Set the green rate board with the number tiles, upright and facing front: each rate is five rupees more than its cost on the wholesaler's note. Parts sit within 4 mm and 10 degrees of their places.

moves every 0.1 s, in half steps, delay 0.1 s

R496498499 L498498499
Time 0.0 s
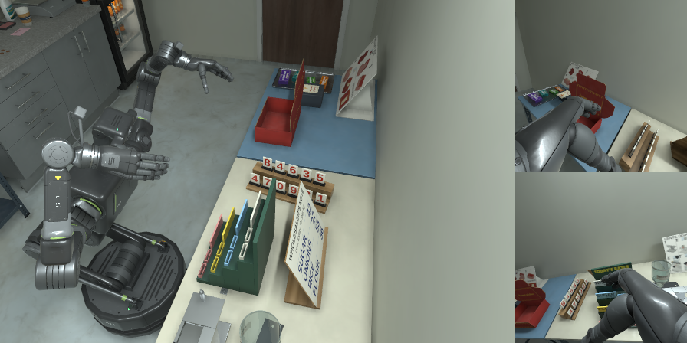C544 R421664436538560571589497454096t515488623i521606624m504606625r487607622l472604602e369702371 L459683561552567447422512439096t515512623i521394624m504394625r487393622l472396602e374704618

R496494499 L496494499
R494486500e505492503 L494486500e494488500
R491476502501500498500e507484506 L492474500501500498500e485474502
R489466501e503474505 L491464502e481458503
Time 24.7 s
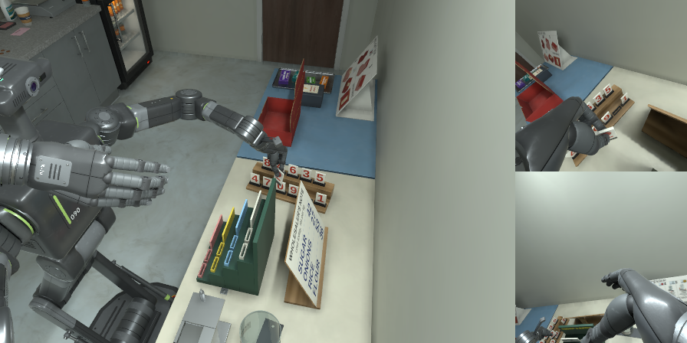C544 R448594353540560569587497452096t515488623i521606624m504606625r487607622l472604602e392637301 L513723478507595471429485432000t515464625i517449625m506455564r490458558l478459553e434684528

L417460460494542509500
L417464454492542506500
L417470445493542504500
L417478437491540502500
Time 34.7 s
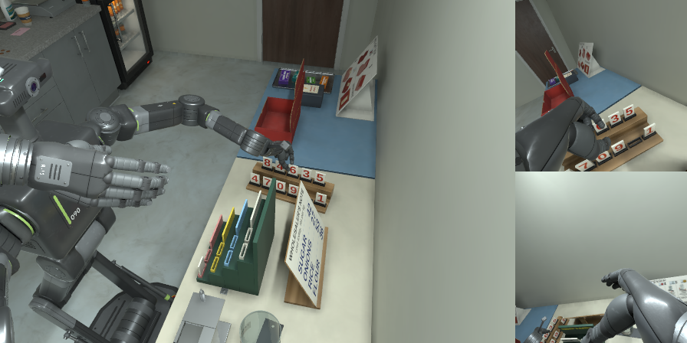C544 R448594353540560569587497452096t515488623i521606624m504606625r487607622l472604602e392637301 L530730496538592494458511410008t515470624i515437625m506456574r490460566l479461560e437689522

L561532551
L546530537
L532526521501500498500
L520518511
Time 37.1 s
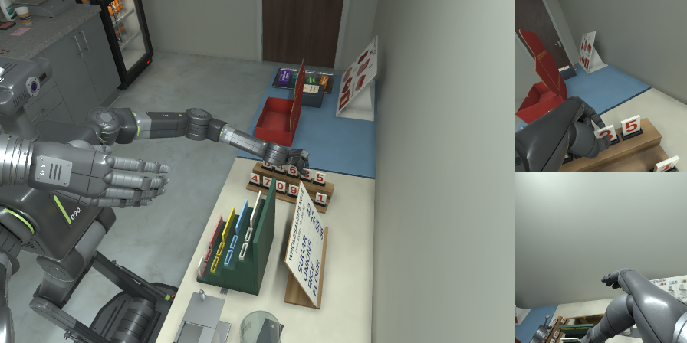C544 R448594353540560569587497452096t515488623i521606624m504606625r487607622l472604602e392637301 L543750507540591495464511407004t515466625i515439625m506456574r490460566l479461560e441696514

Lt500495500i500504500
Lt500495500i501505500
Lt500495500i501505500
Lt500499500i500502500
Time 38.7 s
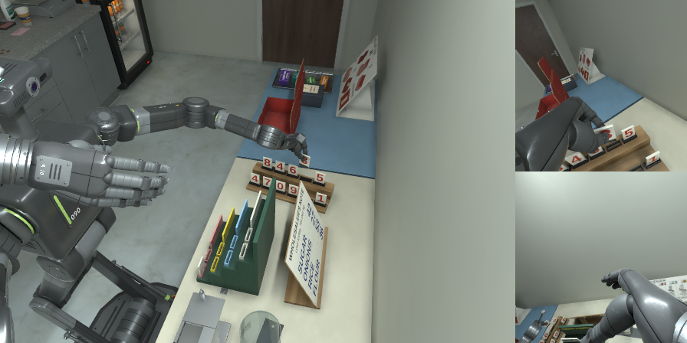C544 R448594353540560569587497452096t515488623i521606624m504606625r487607622l472604602e392637301 L538724499538592495455514412000t515460625i516445626m507456565r490459558l479460553e441687519

L414452434510534509500r499498499l500499499
L412458434510536509500
L415462437510536511500
L418466435510538511500e484478523
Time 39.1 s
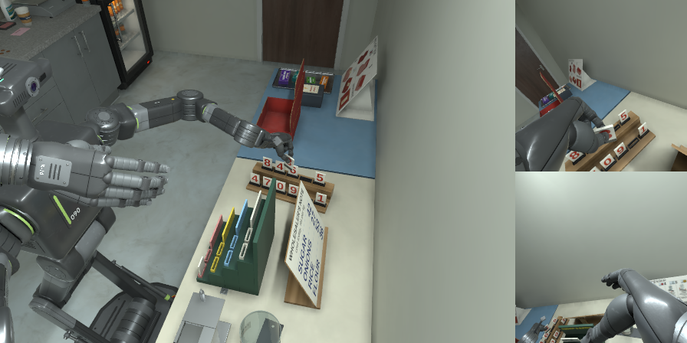C544 R448594353540560569587497452096t515488623i521606624m504606625r487607622l472604602e392637301 L522715486533594494437517425000t515460625i516445626m507456565r490458557l478459552e436684526

L421470436507538512500
L420474434505540512500
L421476432503540513500
L423480430503540513500
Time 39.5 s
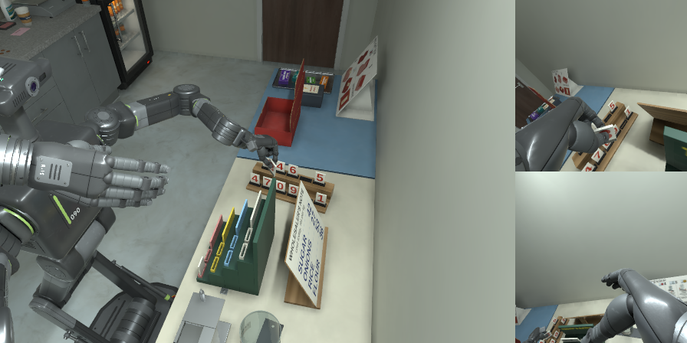C544 R448594353540560569587497452096t515488623i521606624m504606625r487607622l472604602e392637301 L506710474524597492419515444000t515460625i516445626m507456565r490458557l478459552e433680530

L423484424501540513500
L424490420497538510500
L425496414494538509500e511500490
L428504411492538508500e514504485
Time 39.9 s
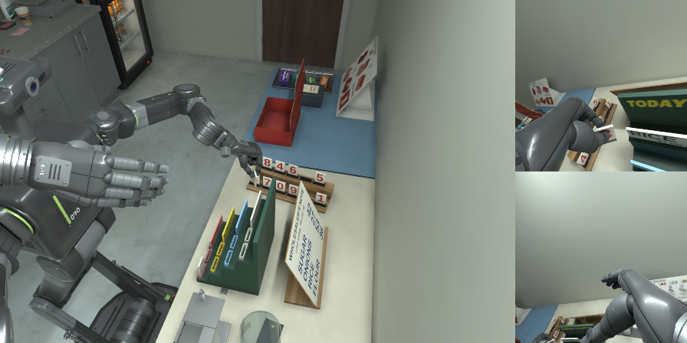C544 R448594353540560569587497452096t515488623i521606624m504606625r487607622l472604602e392637301 L491707459515598487406509466000t515460625i516445626m507456565r490458557l478459552e433680530

L431514408490536508500e518512480
L433522406488534507500
L437532407486532505500t502492497
L441542408485530502500
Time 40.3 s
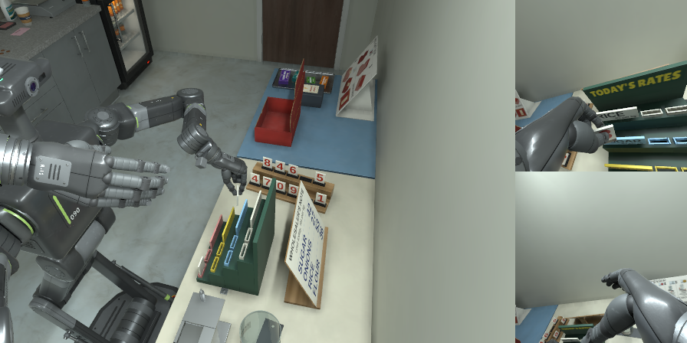C544 R448594353540560569587497452096t515488623i521606624m504606625r487607622l472604602e392637301 L478711441506597478401503489000t515460625i516445626m507456565r490458557l478459552e437682526

L442554415483526502500
L441566425484524500500
L443578440486520498500e491550487
L444588454488518499500
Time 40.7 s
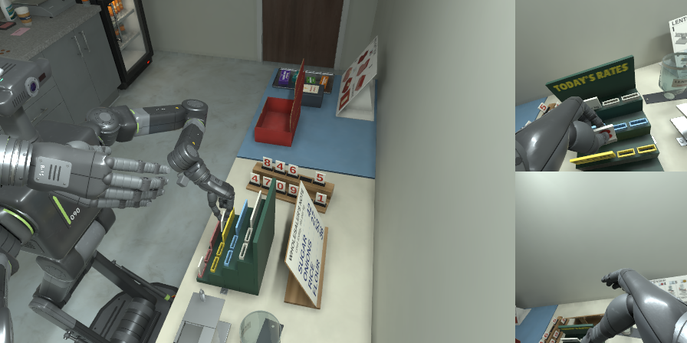C544 R448594353540560569587497452096t515488623i521606624m504606625r487607622l472604602e392637301 L467722425501595468400503506000t515461624i516445626m507456565r490458557l478459552e439691520

L447596474490514499500
L450600495492510498500
L457592514494506498500
L465578522496504499500
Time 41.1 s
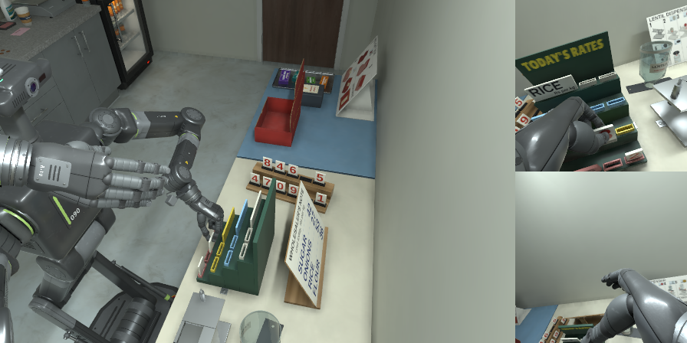C544 R448594353540560569587497452096t515488623i521606624m504606625r487607622l472604602e392637301 L457741420498593462401504515000t515461624i516445626m507456565r490458557l478459552e433700521

L476558523
L483542518e478502519
L489524512
hold
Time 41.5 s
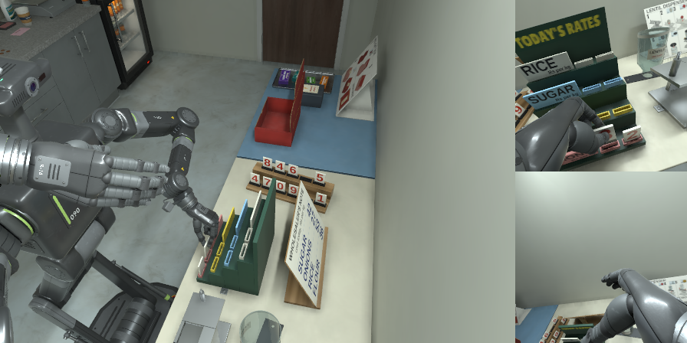C544 R448594353540560569587497452096t515488623i521606624m504606625r487607622l472604602e392637301 L453752424498592461401505516000t515461624i516445626m507456565r490458557l478459552e426704526

hold
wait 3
L499500502
L501500502
hold
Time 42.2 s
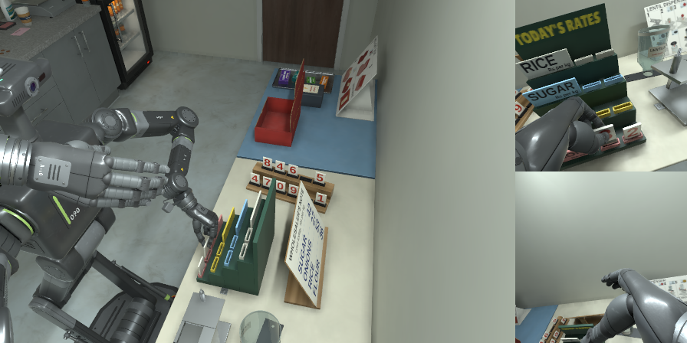C544 R448594353540560569587497452096t515488623i521606624m504606625r487607622l472604602e392637301 L453752424498592461401505516000t515461624i516445626m507456565r490458557l478459552e426703526

L500498500
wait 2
L498500499499500498500
L498504499496496493500
L496508501496496491500
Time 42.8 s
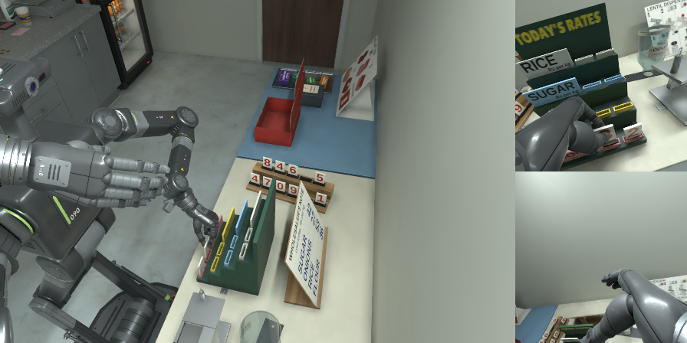C544 R448594353540560569587497452096t515488623i521606624m504606625r487607622l472604602e392637301 L453753424498592461401505516000t515461624i516445626m507456565r490458557l478459552e425703526

L496510501
L498510501
L500512500
L500512500
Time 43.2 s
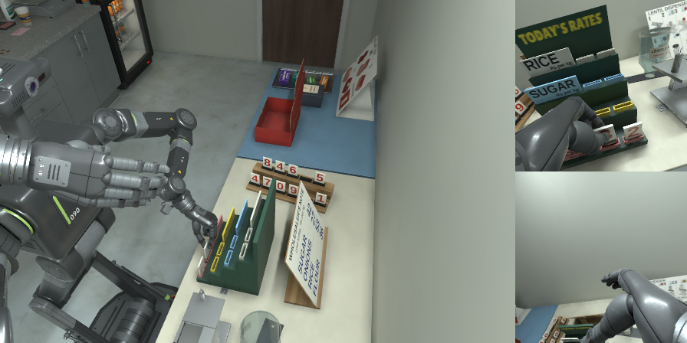C544 R448594353540560569587497452096t515488623i521606624m504606625r487607622l472604602e392637301 L453754424503591459401509514000t515461624i516445626m507456565r490458557l478459552e424705526

L498510499
L498508499
L500510500
L500510500
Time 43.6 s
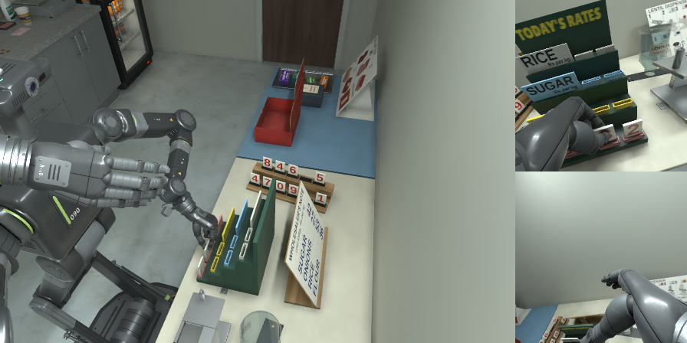C544 R448594353540560569587497452096t515488623i521606624m504606625r487607622l472604602e392637301 L453757424503591459401509514000t515461624i516445626m507456565r490458557l478459552e423706526

L500510500
L498508499
hold
L500498500t502493498i501508497
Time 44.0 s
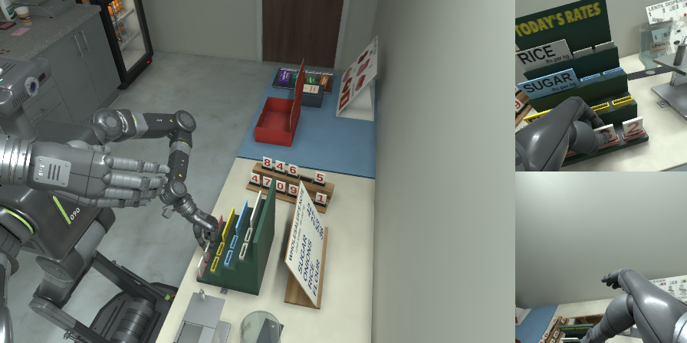C544 R448594353540560569587497452096t515488623i521606624m504606625r487607622l472604602e392637301 L453759424503591459401509514000t515461624i516445626m507456565r490458557l478459552e423707526

L500498500
hold
hold
hold
hold
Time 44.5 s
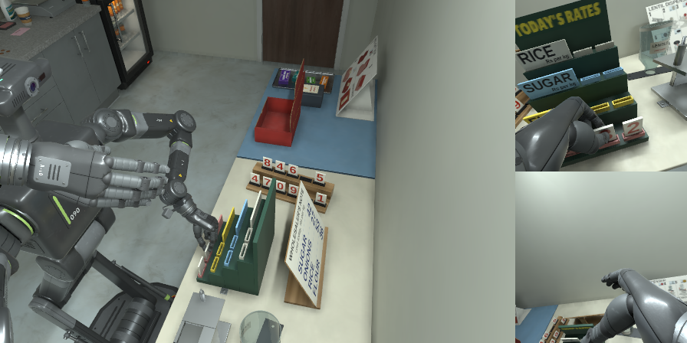C544 R448594353540560569587497452096t515488623i521606624m504606625r487607622l472604602e392637301 L453759424503591459401509514000t515461624i516446626m507456565r490458557l478459552e423707526

Lt501494498i501506498
Lt500498499i500502499
Lt500501500i500499500
Lt500501500i500499500
Lt500502500i500498500
Lt500502500i499498500
Lt500505500i499495500m500500501r500500501l500500501
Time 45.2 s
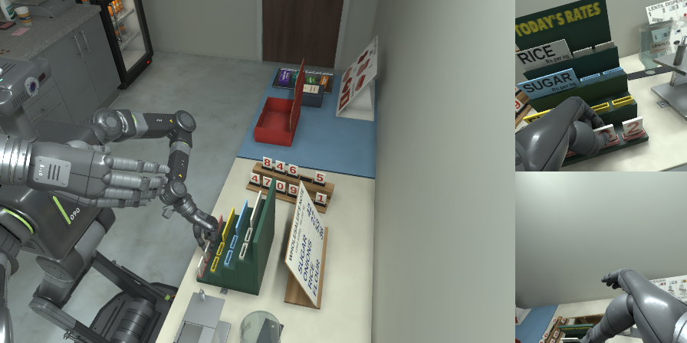C544 R448594353540560569587497452096t515488623i521606624m504606625r487607622l472604602e392637301 L453759424503591459401509514000t515463624i516444626m507456565r490458557l478459552e423707526

Lt500506500i499493500m500501505r500500503l500500503
Lm500500504r500500504l500500503
Lm500500503r500502506l501502505
Li500499500m500500502l501502503
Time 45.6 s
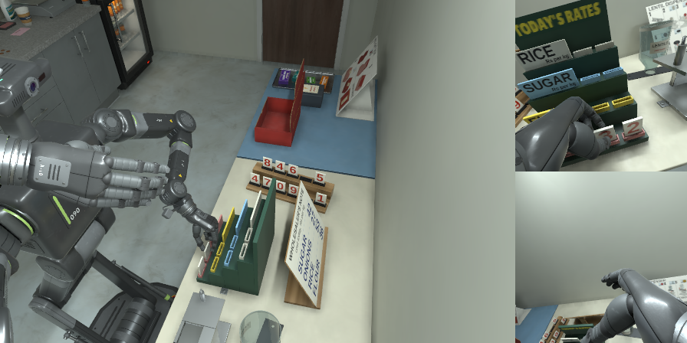C544 R448594353540560569587497452096t515488623i521606624m504606625r487607622l472604602e392637301 L453759424503591459401509514007t515469624i515437626m507456569r490458561l478459555e422707526

Lm500500502r500502503l500500502
L498496499m500500502r500500502l500500502
L498484499m500500502
L500468500m500500502
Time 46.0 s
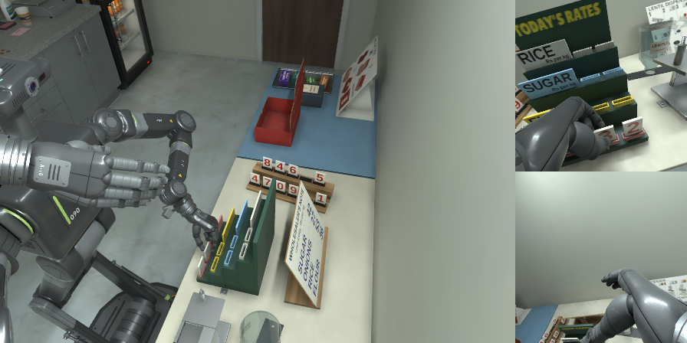C544 R448594353540560569587497452096t515488623i521606624m504606625r487607622l472604602e392637301 L453759424503591459401509514008t515470624i515437626m507456571r490460565l478460559e423707526

L512448503m499500502r500500501
L526432505m499500502
L541412511498498501500
L549402517495494503500m500500501
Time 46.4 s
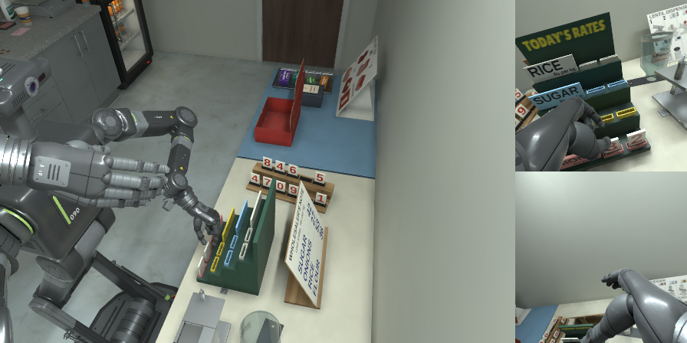C544 R448594353540560569587497452096t515488623i521606624m504606625r487607622l472604602e392637301 L456748425503591459401509514008t515470624i515437626m506457573r490460566l478461559e425704527

L555396527495490505500e517434523
L557400535494488507500e509430527
L559404544492486506500
L563410551490482508500
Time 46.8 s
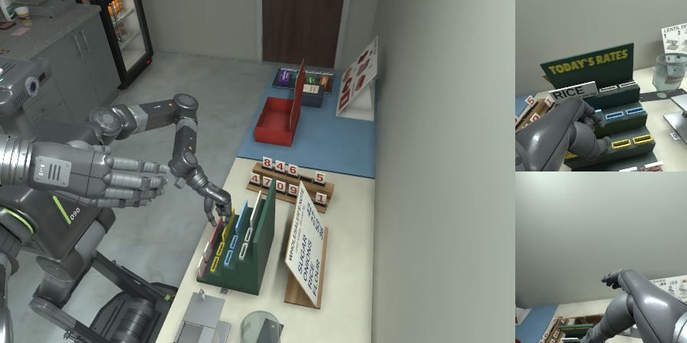C544 R448594353540560569587497452096t515488623i521606624m504606625r487607622l472604602e392637301 L468727431503589455400506506008t515470624i515437626m506457574r490460566l478461559e427689532

L565416560489478510500
L570424566491474510500
L573434569491470510500
L577444570491468510500
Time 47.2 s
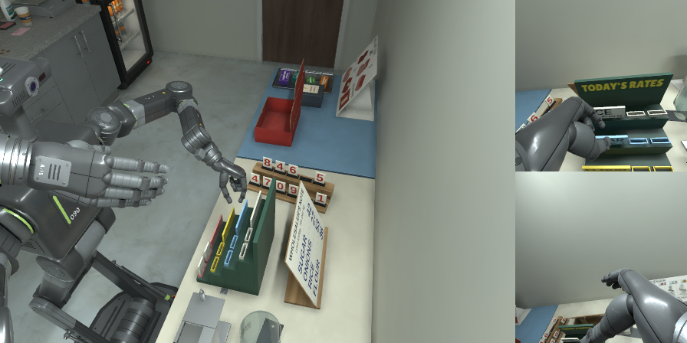C544 R448594353540560569587497452096t515488623i521606624m504606625r487607622l472604602e392637301 L480714442504587451400500491008t515470624i515437626m506457574r490460566l478461559e425681537

L581462571493464511500
L584476567494462509500
L585496563496460507500
L584510557497460505500
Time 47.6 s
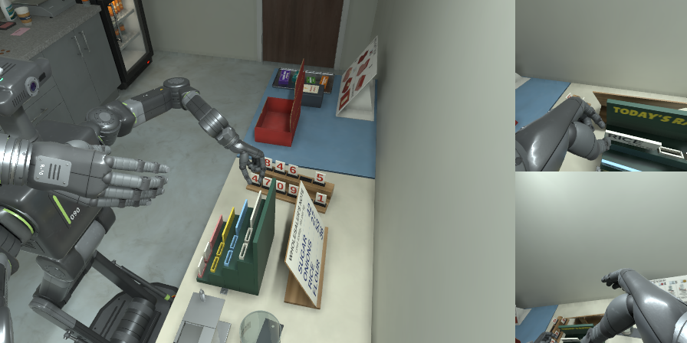C544 R448594353540560569587497452096t515488623i521606624m504606625r487607622l472604602e392637301 L496707455511585448405492468008t515470624i515437626m506457574r490460566l478461559e424678538

L581526548497460503500e524514479
L580534543497458503500e530518473
L575542538499458504500e533522467
L575548536499458502500e534526463
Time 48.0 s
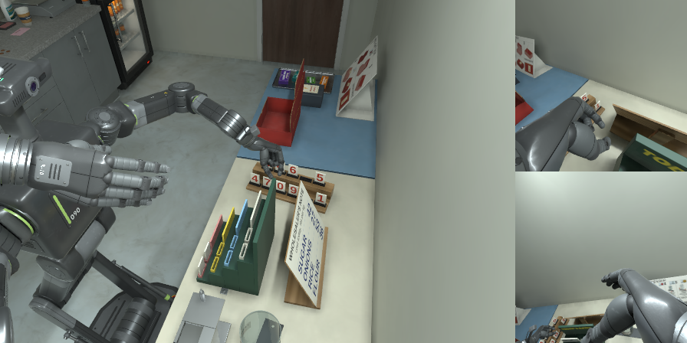C544 R448594353540560569587497452096t515488623i521606624m504606625r487607622l472604602e392637301 L512712465522584450418488444008t515470624i515437626m506457574r490460566l478461559e428680534

L578554535500460500500
L580558533498460499500
L584562534500462500500
L588562535500464500500
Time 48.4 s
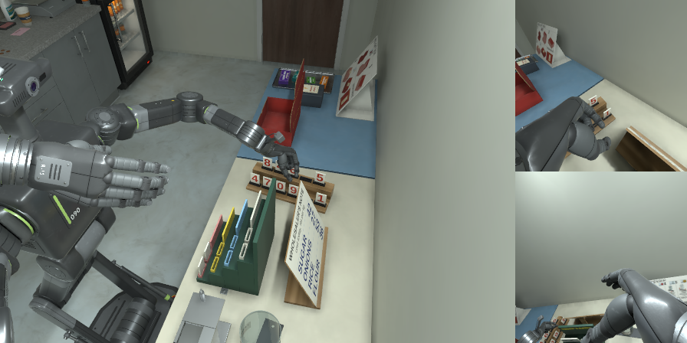C544 R448594353540560569587497452096t515488623i521606624m504606625r487607622l472604602e392637301 L531725473534584458438486423008t515470624i515437626m506457574r490460566l478461559e437688524

L590558536501472498500
L590554536501478498500
L580548533501486498500
L566540525501492498500
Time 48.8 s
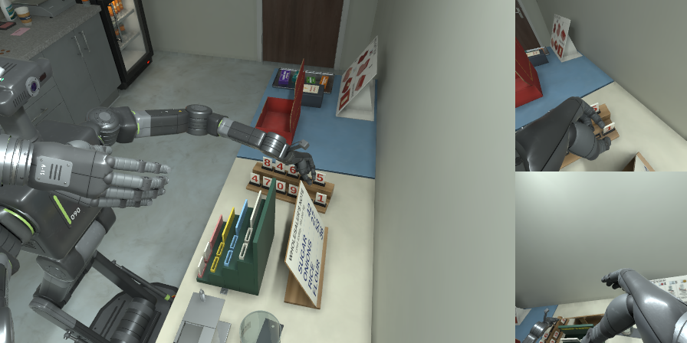C544 R448594353540560569587497451096t515488623i521606624m504606625r487607622l472604602e392637301 L546735480540584463450486415008t515470624i515437626m506457574r490460566l478461559e443691514

L547530518
L530524510
L515512504
L504504501
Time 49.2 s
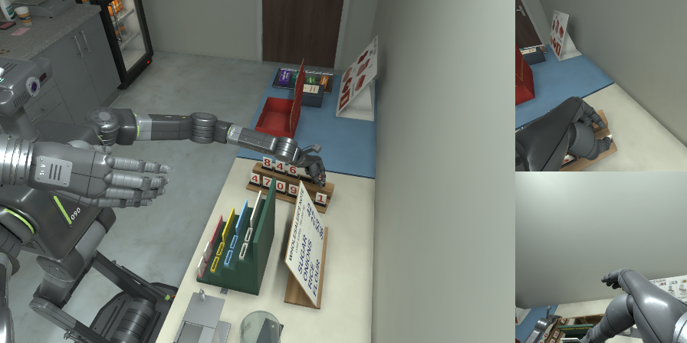C544 R448594353540560569587497452096t515488623i521606624m504606625r487607622l472604602e392637301 L555741483541584464452486414008t515470624i515437626m506457574r490460566l478461559e448693504

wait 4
L496496499
hold
L496496499
hold
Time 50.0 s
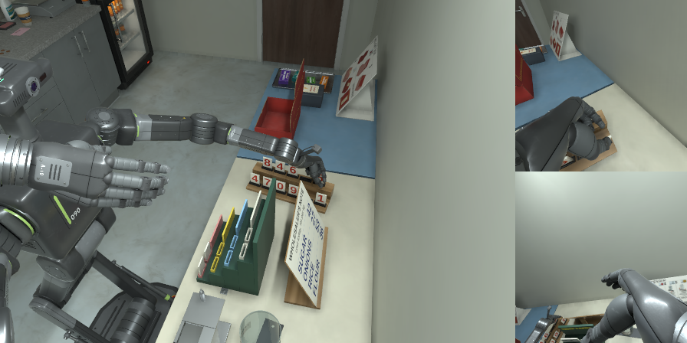C544 R448594353540560569587497452096t515488623i521606624m504606625r487607622l472604602e392637301 L556741483541584464452486414008t515470624i515437626m506457574r490460566l478461559e448693504

hold
L498512499
L499528502
L499550502e502512484
L499560502501498498500
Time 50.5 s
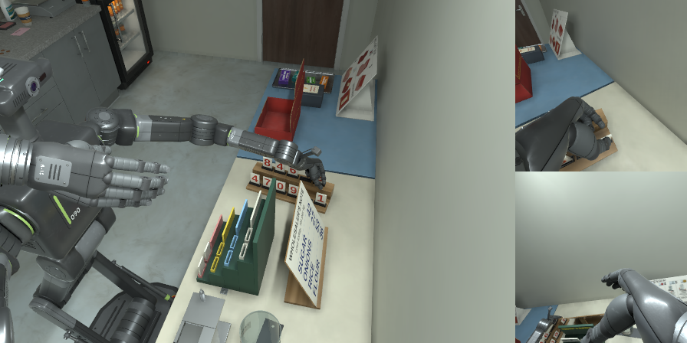C544 R448594353540560569587497452096t515488623i521606624m504606625r487607622l472604602e392637301 L556745483541584464452486414008t515470624i515437626m506457574r490460566l478461559e448694503

L498562499
L498556499
L498542501
L498532499t500497500i500503500
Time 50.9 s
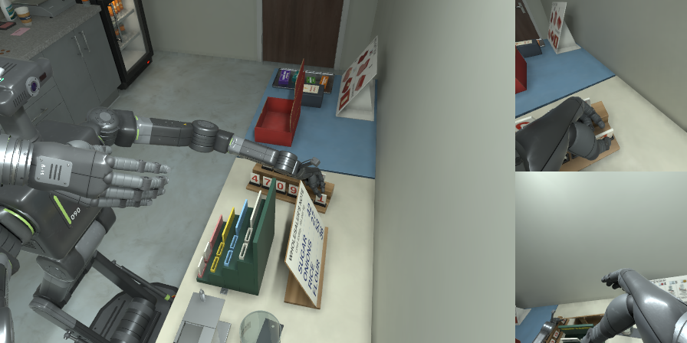C544 R448594353540560569587497452096t515488623i521606624m504606625r487607622l472604602e392637301 L556757483542583464452487413008t515470624i515437626m506457574r490460566l478461559e448698499

L498516499t500495500i500505500
L498506499t500495500i500506500
L498500501t500495500i501506500
Lt500495500i501506500
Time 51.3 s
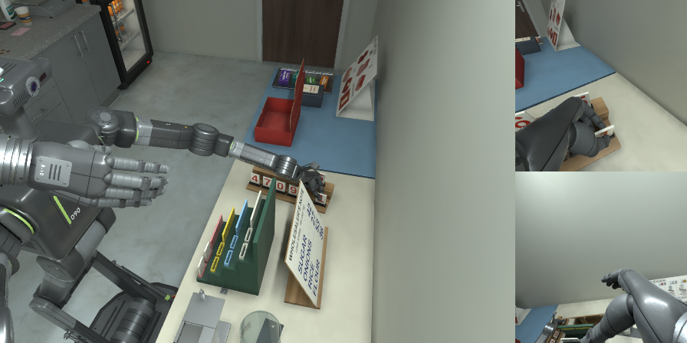C544 R448594353540560569587497452096t515488623i521606624m504606625r487607622l472604602e392637301 L556761483542584464452487413000t515464625i516443626m506457574r490460566l478461559e448700496

Lt500495500i501506500
Lt500498500
Lt501496498i501506498m500500499r500500499
L498498499t501492497i501508497m500500497r500500497l501500497
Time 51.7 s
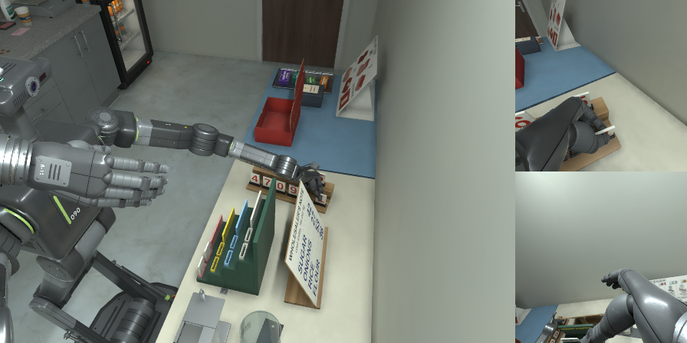C544 R448594353540560569587497452096t515488623i521606624m504606625r487607622l472604602e392637301 L556761483542583464452487413000t515463625i516445626m506457574r490460566l478461559e448700496

hold
L498490499t500490497i501508497m500500497r500500497
L496476499m500500497r500500497l501500498
L490458499m500500497l500500498
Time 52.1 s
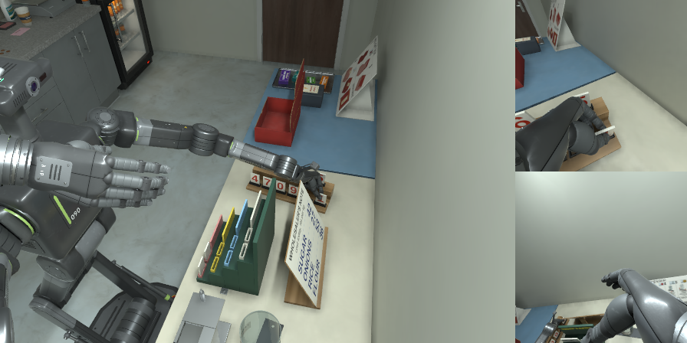C544 R448594353540560569587497452096t515488623i521606624m504606625r487607622l472604602e392637301 L556760483542584464452487413000t515462624i516446626m506457570r490460563l479461557e448700496

L477446500i501509497m500500497r500500497l500500498
L460438496500504500500t502492498m500500497l500499498
L438430490500508500500e469480581
L422428482499514502500m500499498r500499498l500499498e461472587
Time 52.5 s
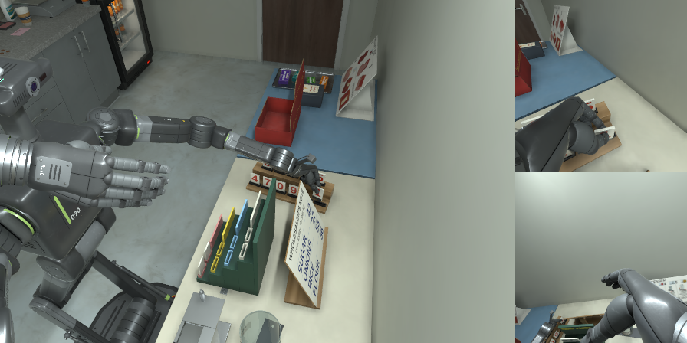C544 R448594353540560569587497452096t515488623i521606624m504606625r487607622l472604602e392637301 L551750483542583464451487414000t515461624i516446626m506456567r490460560l479460554e446698505

L411428477499520502500
L406430472499528502500
L406432472499534502500m500500499r500499499
L406436472499538502500
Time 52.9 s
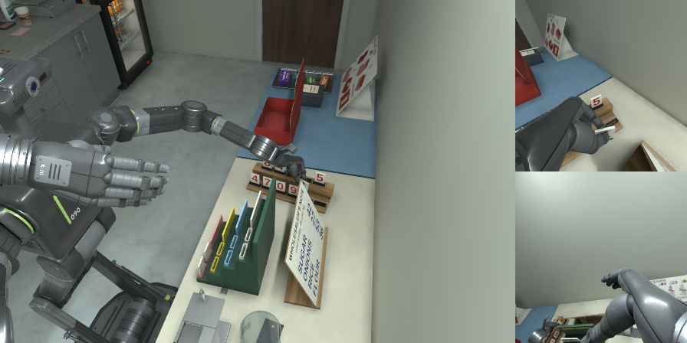C544 R448594353540560569587497452096t515488623i521606624m504606625r487607622l472604602e392637301 L535736478536584459440487421000t515461624i516446626m506455565r490459558l478459552e437692521

L410438473498542501500
L412442471498542501500
L414446472498542499500
L416448472498542499500
